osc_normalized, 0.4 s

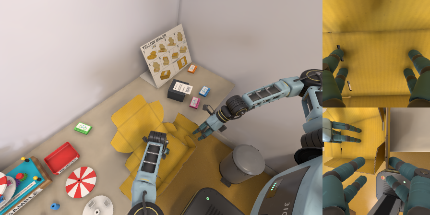R 410 -156 906, 30 47 -83, 2 -87 -49, 37, tips 19 -25 132, 19 28 131, -19 25 131, -19 -25 131. L 506 48 795, -1 -1 -100, -2 -100 1, 105, tips 19 60 131, 19 -61 131, -19 -60 132, -19 59 132. Base. Camera 331 249 1595, 38 -46 -80, -75 -66 3

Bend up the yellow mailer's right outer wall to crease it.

[-0.003, 0.124, 0.023, -0.012, -0.002, 0.005, 0.42, 0.000, 0.000, 0.000, 0.000, -0.014, -0.006, 0.000, 0.000, 0.000, 0.000, 0.000, 0.000, 0.001, 0.003, -0.001, 0.000, 0.000, 0.000, -0.61, 0.000, -0.006, 0.006, 0.000, 0.012, 0.003, 0.000, 0.000, -0.001, 0.000, 0.000, -0.001, 0.000, 0.000, 0.000]
